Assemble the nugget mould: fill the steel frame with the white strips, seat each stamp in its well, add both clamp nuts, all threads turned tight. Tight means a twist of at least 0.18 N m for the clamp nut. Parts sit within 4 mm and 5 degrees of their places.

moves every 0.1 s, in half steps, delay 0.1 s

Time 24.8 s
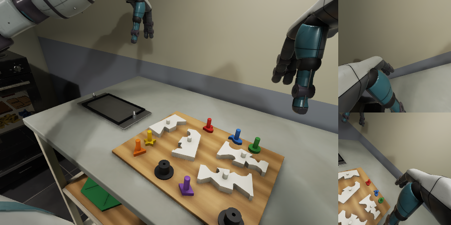C530 R561528328500600499528500596119t521486652i530630654m506630655e597519207 L475520435500600500472500404119t522514652i530370654m506370654e367517383

hold
Li499500500m500502500
Li497500500m500524498
Li495500500m500553482
Li494500499m502565454
Li495500499m503546449
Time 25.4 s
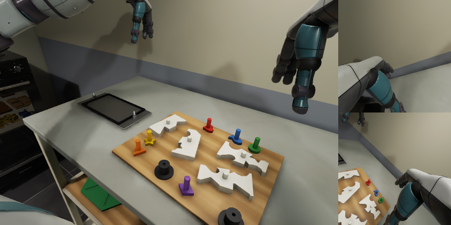C530 R561528328500600500528500596119t521486652i530630654m506630655e597519207 L475520435500600500472500404101t522514652i526371653m506413643e367517383

Li497498499m502520465
Lm501505487
Lm500502492
Li500501500m500500494
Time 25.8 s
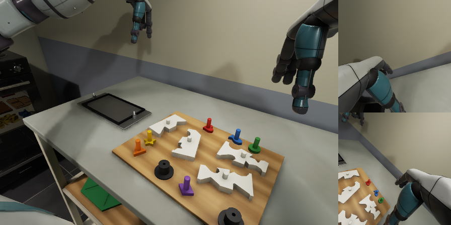C530 R561528328501600500528500596119t521486652i530630654m506630655e597519207 L475520435500600500472500404085t522514652i522371653m508446598e367517383

R505500492500502500500 L502496496500502500500t500497501i500505501
R512500481500504500500 L505490492500504500500t500493501i500508501
R524500464500506500500 L510486479500510500500t500490501i500509501
R535502449500508500500 L520486462500516500500t500490500i500509500
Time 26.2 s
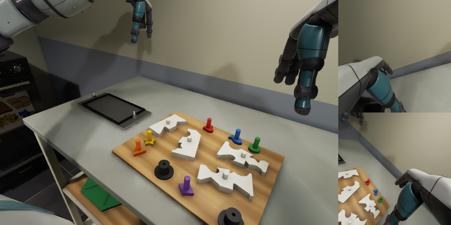C530 R562527326501600500530500595119t521486652i530630654m506630655e597527207 L475519434500600500470500405076t522508653i522378654m508445593e368516383

R547502432500512500500 L530490443500526500500t499490500i499510500
R554502419498514500500 L538494427500532500500t499490500i499510500
R559500412496516500500e486602501 L538496419500536500500t500489500i500510500
R559500410496516500500e481566474 L541496416498538500500t500489500i500510500e510504503
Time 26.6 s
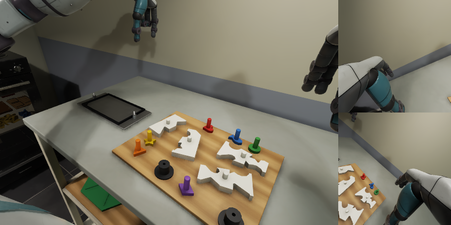C530 R572528312500600501538499593119t521486652i530630654m506630655e595554210 L482517422500600500452500412056t521495653i521391654m508445593e369518383

R560500408496516500500e479542454 L541498416498540500500t500489500i500510500e512504501
R562498408496516500500e478530443 L541498414498540500500t500489500i500511500
R562500408496518500500e478524443 L541502416498538500500t500490500i500511500
R561500412498518498500e474518437 L542500420498538500500t500491500i501511500
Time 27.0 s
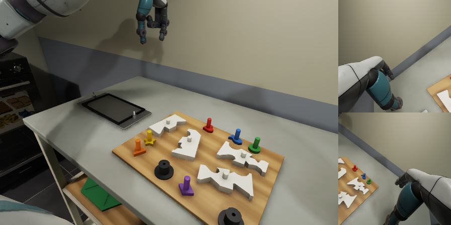C530 R584528293499600501548499588119t521486652i530630654m506630655e590563200 L490517404500600501430501429036t521481653i521405654m508445593e372519383

R557500417498516498500e474512437 L542502420498538500500t500491500i501511500
R550498427498512498500e476502441 L541500418498538500500t500491500i500506500
R540498440498510500500e481500452 L541502416498538500500t500491500i500504500
R531498457498508500500e487498469 L543500416498538500500t501499500i501503500
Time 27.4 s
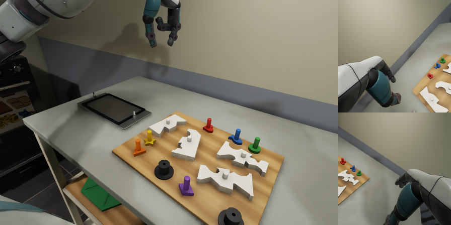C530 R595528277500600501557499582119t521486652i530630654m506630655e585566189 L498517387500600501413501450019t521470653i523416655m508446593e378521384

R519500474e492498481 L543504416498540500500t501489497i502515497m500500497
R507502489498502498500 L543508416498540500500t500499500i500501500m501500500
R502502498 L541520418498538502500t500496499i500502499m500500501
L541536418498538500500t501487497i502510497m500500498
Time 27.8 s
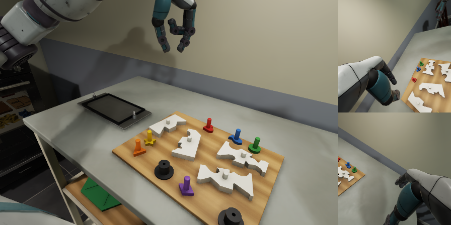C530 R598528272500600501559500581119t521486652i530630654m506630655e584566186 L507518370500600501403500476009t522464652i524423654m509446592e387523384

L540556422498536500500t500501501i500497501m500500501
L535574431498532500500t500497500i500502500m500500499
L528588443498526500500t499508502i498491502m500500502
L521600456498520500500
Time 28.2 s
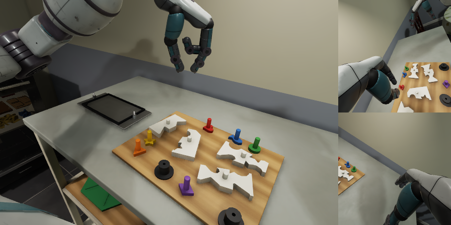C530 R598528272500600500559500580119t521486652i530630654m506630655e584566186 L515530355500600500400500500004t522460652i524425653m509446592e395534383

L515604467500516500500e498566496
L510606477500512500500e490564495
L505598486
L503586492498504500500
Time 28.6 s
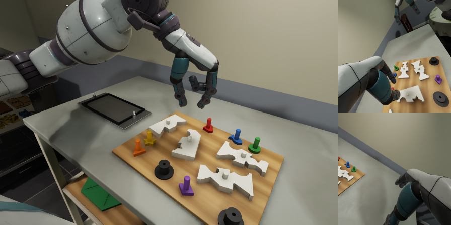C530 R598528272500600500559500581119t521486652i530630654m506630655e584566186 L518552348499600501401499510012t521465653i523419654m509446593e394548382

L502566496
L500546498
L500528500
hold
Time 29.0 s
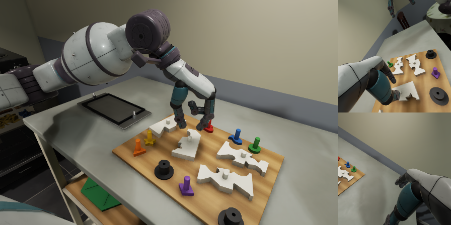C530 R598528272500600500559500581119t521486652i530630654m506630655e584566186 L518564348500600500401500512012t521465653i523419654m509446593e392555381

hold
L500500500
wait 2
L500502504
L499506506
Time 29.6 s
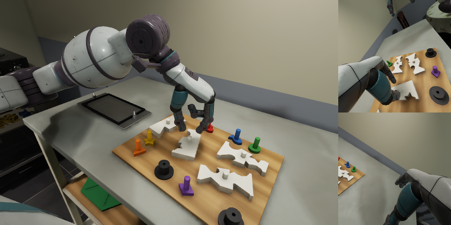C530 R598528272500600500559500580119t521486652i530630654m506630655e584566186 L518565348500600500401500512012t521465653i523419654m509446593e392555381

L499510508
L499514506
L500520504500500498500
L500524500
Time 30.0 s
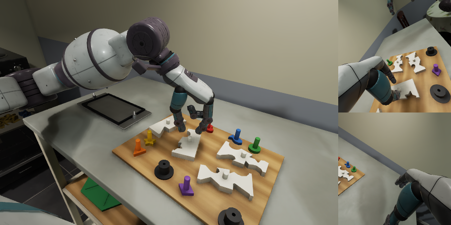C530 R598528272500600500559500581119t521486652i530630654m506630655e584566186 L518567349500600500401500511012t521465653i523419654m509446593e391557380

L500528500
L500524500
L500520500
L500512500
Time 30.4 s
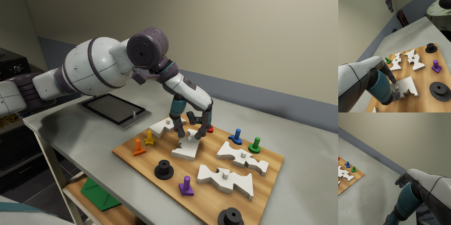C530 R598528272500600500559500580119t521486652i530630654m506630655e584566186 L518572349500600500401501511012t521465653i523419654m509446593e390560380

hold
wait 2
Lt500497500i500502500
Lt500495500i500503500
hold
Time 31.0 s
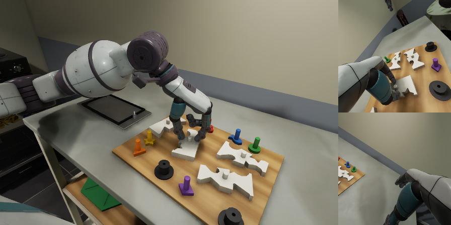C530 R598528272500600500559500580119t521486652i530630654m506630655e584566186 L518573349500600500401500511010t521464653i523420654m509446593e390561379

Lt500496500i500503500
Lt500496500i500503500
Lt500496500i500503500
Lt500496500i500503500
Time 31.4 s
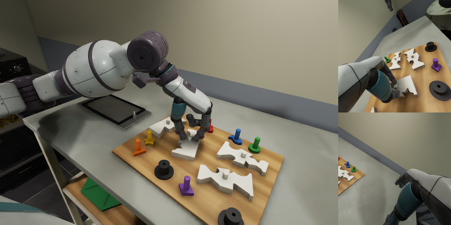C530 R598528272500600500559500580119t521486652i530630654m506630655e584566186 L518573349500600500401500511003t521459653i524424655m509446593e390561379

Lt500501500i500503500
Li500504500
Lt500499500i500499500
Lt500495499i500502499m500500499
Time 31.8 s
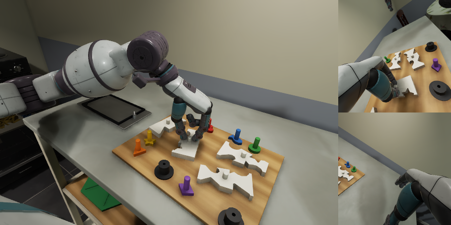C530 R598528272500600500559500580119t521486652i530630654m506630655e584566186 L518573349501600500401501511001t521458653i524427655m509446593e390561379

Lt501491498i501505498m500501496
Lt501492498i501507498
Lm500500496
Lm500500496
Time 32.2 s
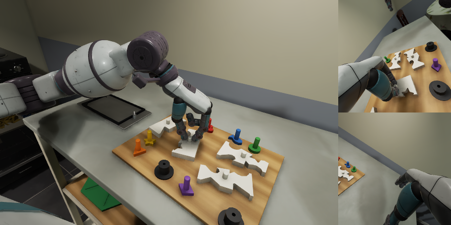C530 R598528272500600500559500580119t521486652i530630654m506630655e584566186 L518574349500600500401500511000t521455653i524427654m509446589e390561379

Lm500500496
Lm500500496
L500494500m500500496
L498486500
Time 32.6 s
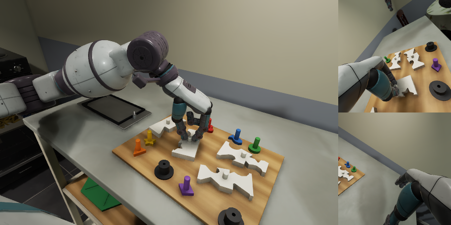C530 R598528272500600500559500580119t521486652i530630654m506630655e584566186 L518573349500600500401500511000t521455653i524427654m509446584e390561379

L494472503500494500500t501493498m500500496e495476506
L485460511500486500500
L474456519500476500500
L465464527500468500500i501507498m500498498
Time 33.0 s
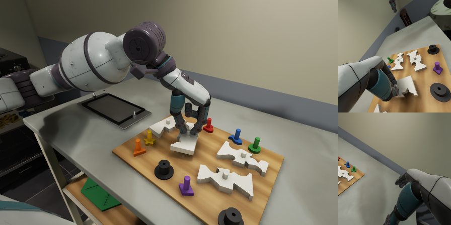C530 R598528272500600500559500580119t521486652i530630654m506630655e584566186 L515566351500600500400500502000t521455653i524427654m509446580e387556381

L461472530500464500500
L459480530500462500500
L459484530500460500500
L459488532500460500500
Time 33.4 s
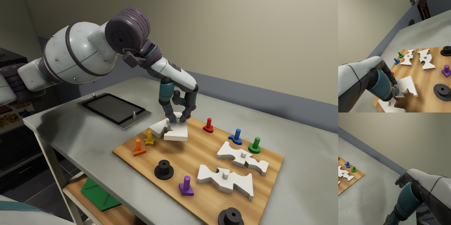C530 R598528272500600500559500581119t521486652i530630654m506630655e584566186 L507562358501600500403501475000t521455653i524427654m509444578e380552382

L459490532502462502500
L459492530502462502500e470482503
L459494530500462500500e466482503
L459498530500462500500
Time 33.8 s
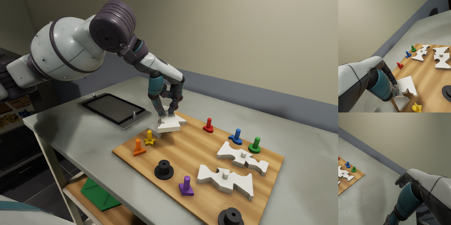C530 R598528272500600500559500581119t521486652i530630654m506630655e584566186 L498560364501600500413501450000t521455653i524427654m509444578e373550382

L457498532500460500500
L459498530502460502500
L459500532502462502500
L459500530500462502500
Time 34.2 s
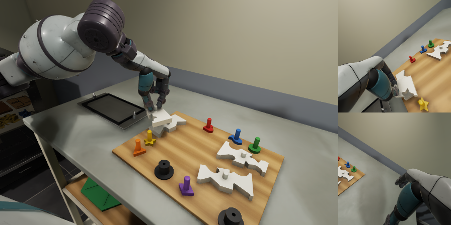C530 R598528272500600500559500581119t521486652i530630654m506630655e584566186 L489560371501600500431501428000t521455653i524427654m509444578e367548382

L459500530500462502500
L459498532502462502500e478476502
L459500532502462502500e472456503
L459498530500460500500e468444503
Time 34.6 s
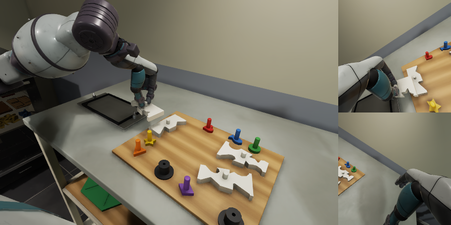C530 R598528272500600500559500581119t521486652i530630654m506630655e584566186 L481560377501600500453501412000t521455653i524427654m509444578e363544382

L459500530500460500500e472442501
L459498530500462502500e476442500
L459500532500462502500e478444498
L459498532500460502500e478444498
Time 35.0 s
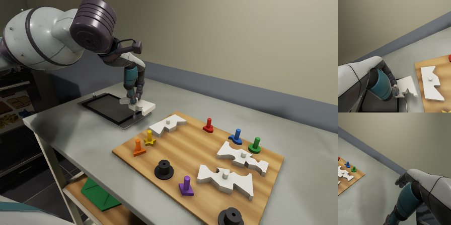C530 R598528272500600500559500580119t521486652i530630654m506630655e584566186 L472560383501600500479500402000t521455653i524427654m509444578e357533382

L459500530500460500500e482444496
L457498530502462500500e484446494
L459498532502462502500e484444494
L459498532500462502500e489444493
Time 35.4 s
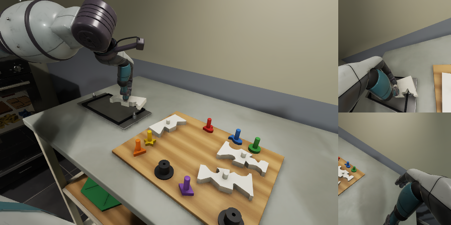C530 R598528272500600500559500580119t521486652i530630654m506630655e584566186 L462560391501600501511501401000t521455653i524427654m509444578e353522381

R500500500 L459498532500462500500e485452492
L457498530500462500500e489452491
Re500498500 L457500530500460502500e493452491
L459498532500460502500e497450492
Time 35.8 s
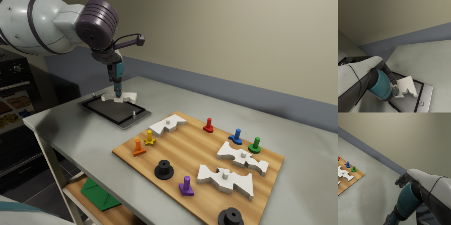C530 R598528272500600500559500580119t521486652i530630654m506630655e584566186 L455560396501600501535500406000t521455653i524427654m509444578e350512379

Re500500498 L461502530500462502500e495456491
L459500532502462500500e495456489
L457504532500462500500e493460489
L457502532500460502500e497458490
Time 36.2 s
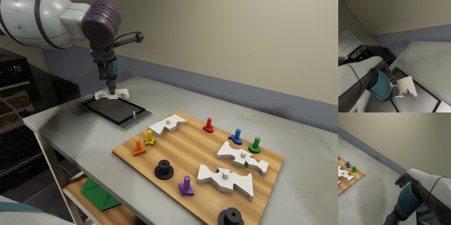C530 R598528272500600500559500581119t521486652i530630654m506630655e584566186 L446561403501600501559500419000t521455653i524427654m509444578e348503377

L459506532500460502500e501460490
L461508530500462502500e501462490
L459512530500462500500e499466490
L459516530502462500500e501466490
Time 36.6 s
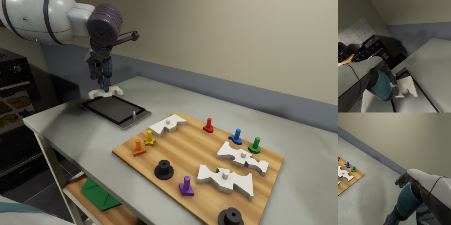C530 R598528272500600500559500580119t521486652i530630654m506630655e584566186 L438563409500600500579500439000t521455653i524427654m509444578e348496375

L461522528502466502500e507472493
L469528525500472502500e513476495
L480532518500480500500e513476495
L489528509500488500500e508484497
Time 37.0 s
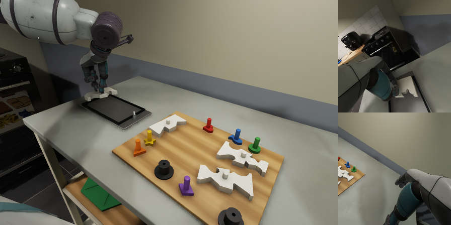C530 R598528272500600500559500580119t521486652i530630654m506630655e584566186 L431568414500600500590500456000t521455653i524427654m509444578e349491374

L496518502e508490499
L498508500
hold
hold
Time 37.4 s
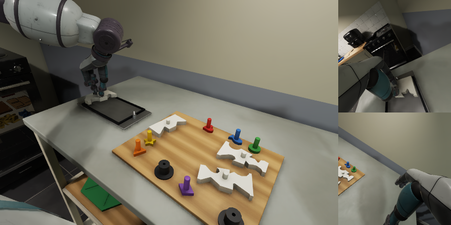C530 R598528272500600500559500580119t521486652i530630654m506630655e584566186 L431571414500600500591500458000t521455653i524427654m509444578e350490373

hold
L500498498502498500500
L502498498504498498500
L502500498504496498500
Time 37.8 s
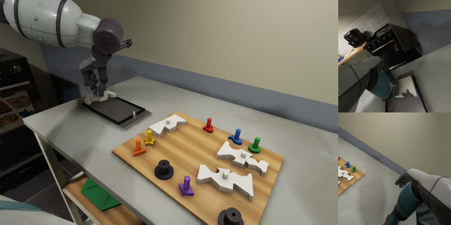C530 R598528272500600500559500580119t521486652i530630654m506630655e584566186 L431571414500600502591501459000t521455653i524427654m509444578e350489373

L502500500
L502500500502498500500
hold
hold
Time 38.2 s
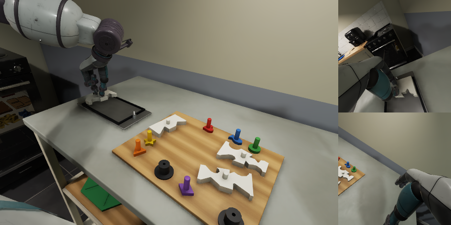C530 R598528272500600500559500580119t521486652i530630654m506630655e584566186 L431571414500600503592501461000t521455653i524427654m509444578e351490374

hold
L500500498504500496500
L498502498509500493500
L498506498509500493500
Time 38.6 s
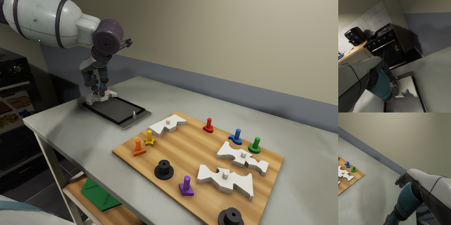C530 R598528272500600500559500581119t521486652i530630654m506630655e584566186 L431571414503600506592500461000t521455653i524427654m509444578e349490373

L496508496509500495500
L498508496504500496500
L496504496
L498504500496500502500
